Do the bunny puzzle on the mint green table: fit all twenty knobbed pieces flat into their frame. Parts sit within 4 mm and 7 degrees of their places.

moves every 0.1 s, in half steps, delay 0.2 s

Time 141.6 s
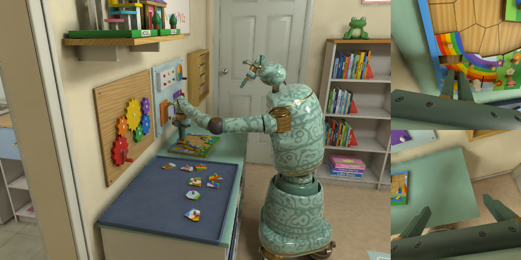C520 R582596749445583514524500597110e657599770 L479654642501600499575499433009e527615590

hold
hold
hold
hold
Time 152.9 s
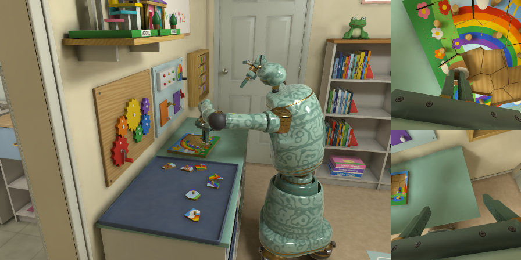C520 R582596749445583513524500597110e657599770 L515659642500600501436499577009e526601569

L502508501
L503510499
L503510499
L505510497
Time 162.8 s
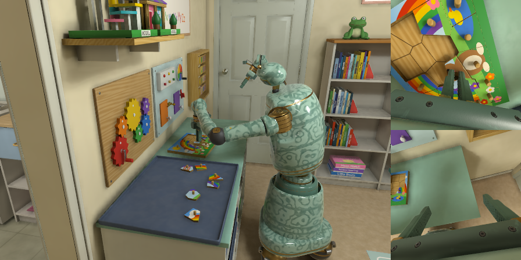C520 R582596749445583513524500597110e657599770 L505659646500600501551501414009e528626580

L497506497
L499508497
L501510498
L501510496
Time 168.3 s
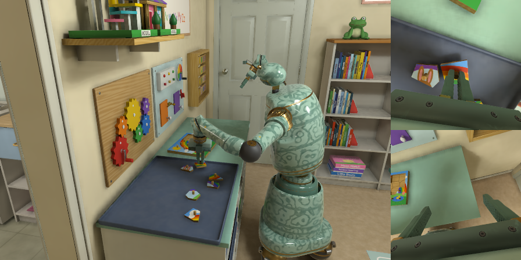C520 R582596749445583513524500597110e657600770 L505658574502599512599500486009e556619517

L481476597500474500500
L481488603501474503500
L477496606501472503500
L479498607502472501500
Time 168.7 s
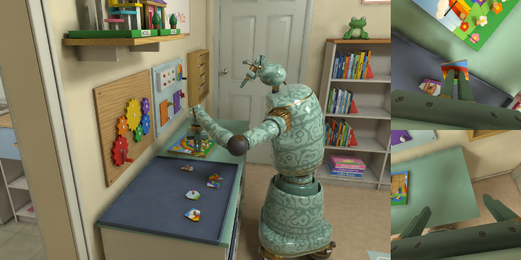C520 R582596749445583514524500597110e657600770 L501651592500599511600499506009e545617528

L480500605502472501500
L480500605501472503500
L480500605501474503500
L477498606502472501500
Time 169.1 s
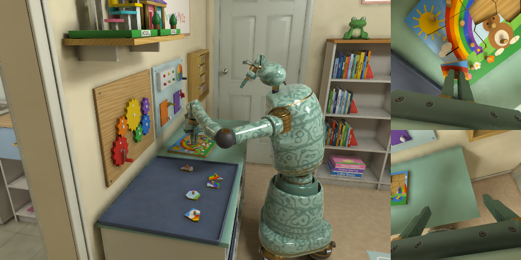C520 R582596749445583514524500597110e657600770 L497650616498599511596499528009e533615546

L477498606502472501500e479496602
L478500604501472503500
L480502605503472503500
L479506602503474503500
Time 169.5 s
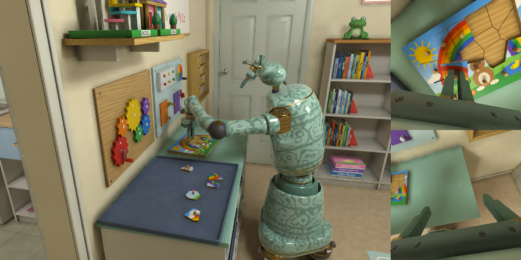C520 R582596749445583514524500597110e657599770 L491650642495599510587499550009e526612573

L479512594501474503500
L482520578502472501500
L487524557502474501500
L492528531501484503500
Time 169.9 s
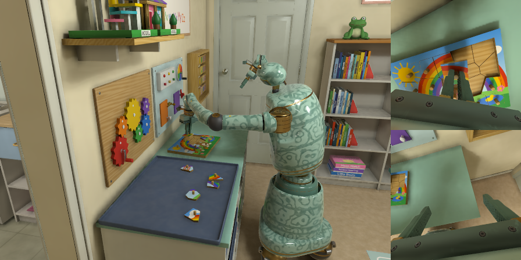C520 R582596749445583514524500597110e657599770 L487653663493599509575499566009e527611596

L497528509501494503500
L498518499502498501500
hold
hold
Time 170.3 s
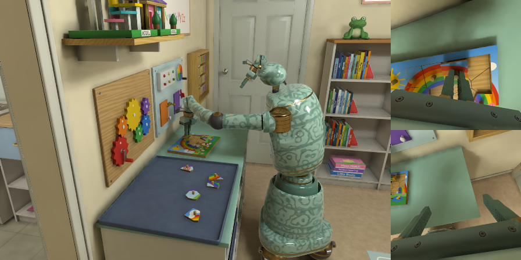C520 R582596749445583513524500597110e657599770 L486658667491599508569500572009e529612601

hold
L503502499501500498500
L504506499503502497500
L502510501503502497500
L500510500
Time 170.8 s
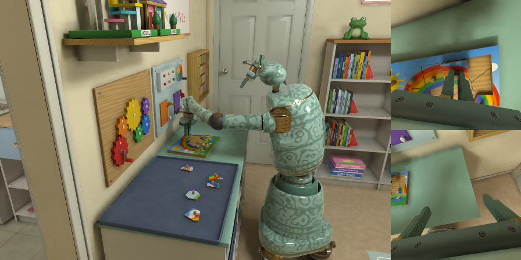C520 R582596749445583513524500597110e657599770 L486659667493599509569499572009e529613600

L501510498
L499510497
L497508497
L498506499
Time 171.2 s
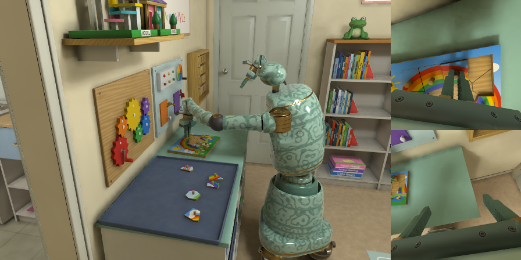C520 R582596749445583513524500597110e657599770 L486661667494599510570497571009e529615600

hold
hold
hold
L500502500500500500517
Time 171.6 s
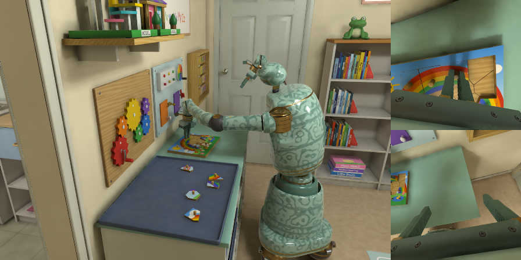C520 R582596749445583513524500597110e657599770 L486662667494599510570497571009e529615601

hold
hold
hold
L501488498
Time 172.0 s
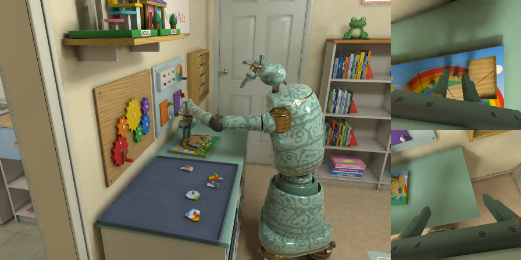C520 R582596749445583513524500597110e657599770 L486663667494599510570497571026e529615601

L501474498500502500500
L504460482500508500500
L506452456498516499500
L506454430497522497500
